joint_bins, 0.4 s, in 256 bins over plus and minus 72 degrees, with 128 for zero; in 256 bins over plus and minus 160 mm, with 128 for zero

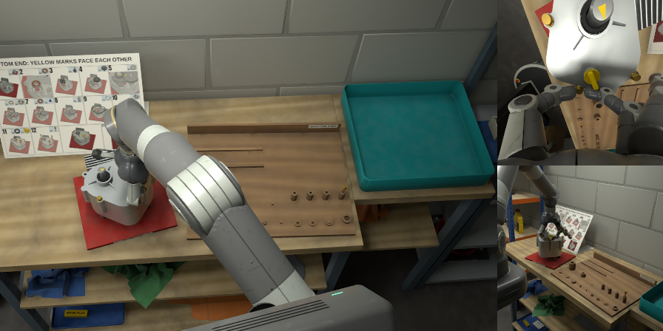R joints -39 44 -16 83 -3 63 21, 622 294 167, 1 0 -100, 94 -34 1, 12, tips 0 -18 157, 30 120 161, 0 17 160, -30 120 161. Torso joints 864. Base. Camera -160 240 1441, 52 -15 -84, -21 -98 4

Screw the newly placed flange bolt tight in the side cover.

128 128 129 128 128 128 126 4 128 132 129 128 130 127 128 124 128 128 130 126 128 128 128 128
